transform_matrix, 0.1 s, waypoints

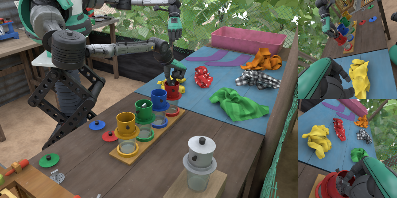R 507 -176 160, -2 -1 -100, 71 71 -2, 0, tips 14 38 124, 17 56 125, 7 44 63, -10 41 57, -21 41 51. L 507 196 221, 0 0 -100, 0 100 0, 5, tips 15 -32 124, 15 -61 125, 6 -44 74, -10 -40 66, -21 -39 60. Base. Camera 470 -1146 649, -6 86 -51, 100 6 -1
right matrix: -0.709 0.705 -0.017 0.507 0.706 0.708 -0.011 -0.176 0.004 -0.020 -1.000 0.160; gripper: 0.000; thumb: 0.014 0.038 0.124; index: 0.017 0.056 0.125; middle: 0.007 0.044 0.063; ring: -0.010 0.041 0.057; little: -0.021 0.041 0.051
left matrix: -1.000 0.000 -0.001 0.507 0.000 1.000 -0.002 0.196 0.001 -0.002 -1.000 0.221; gripper: 0.005; thumb: 0.015 -0.032 0.124; index: 0.015 -0.061 0.125; middle: 0.006 -0.044 0.074; ring: -0.010 -0.040 0.066; little: -0.021 -0.039 0.060
base: 0.000 0.000 0.000

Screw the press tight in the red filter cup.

right matrix: -0.506 0.863 -0.011 0.507 0.863 0.506 -0.006 -0.175 0.000 -0.012 -1.000 0.158; thumb: 0.016 0.049 0.120; index: 0.018 0.045 0.122; middle: 0.007 0.046 0.063
left matrix: -1.000 0.005 -0.001 0.507 0.005 1.000 -0.001 0.196 0.001 -0.001 -1.000 0.221; thumb: 0.015 -0.033 0.124; index: 0.015 -0.062 0.125
base: 0.000 0.000 0.001
